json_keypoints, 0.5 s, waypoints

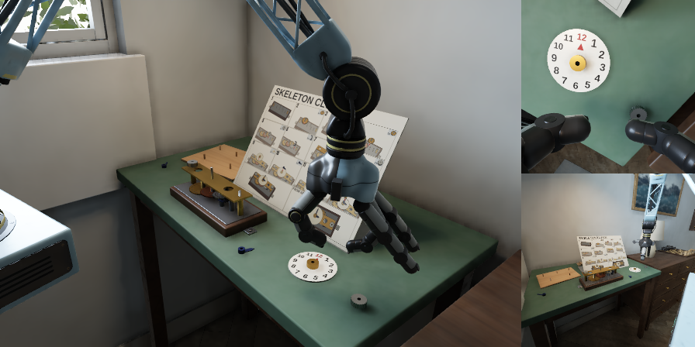R 480 -407 91, 0 1 -100, 29 -96 -1, 33, tips 0 -29 158, 30 124 157, 0 27 160, -30 124 158. Base. Camera -81 -659 494, 74 54 -40, 59 -80 0
{"arm": {"points": [480.9, -408.2, 211.2, 472.6, -381.8, 91.4, 488.0, -432.9, 91.0], "thumb": [0.0, -29.4, 158.1], "index": [30.3, 124.5, 156.9], "middle": [0.0, 27.3, 159.9], "ring": [-30.3, 123.6, 158.0]}, "base": [0.0, 0.0, 0.000]}

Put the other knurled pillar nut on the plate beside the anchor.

{"arm": {"points": [473.5, -463.0, 166.2, 466.7, -437.1, 46.2, 480.4, -488.3, 46.1], "thumb": [0.0, -30.0, 157.4], "index": [30.3, 124.1, 157.5], "middle": [0.0, 27.2, 160.6], "ring": [-30.3, 124.2, 157.8]}, "base": [0.2, 0.0, 0.000]}
